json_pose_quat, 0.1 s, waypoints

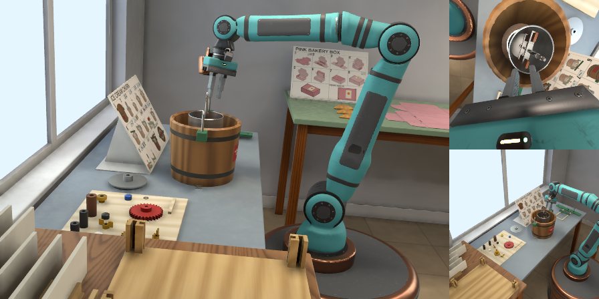R 486 0 283, 9 18 -98, 77 61 18, 22. Base. Camera 168 1664 645, 15 -94 -31, -98 -18 8
{"arm": {"position": [0.486, 0.000, 0.283], "rotation": [0.001, 0.432, 0.896, 0.101], "gripper": 0.022}, "base": [0.000, 0.000, 0.000]}

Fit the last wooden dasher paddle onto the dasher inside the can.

{"arm": {"position": [0.494, -0.001, 0.274], "rotation": [-0.004, 0.581, 0.813, 0.042]}}
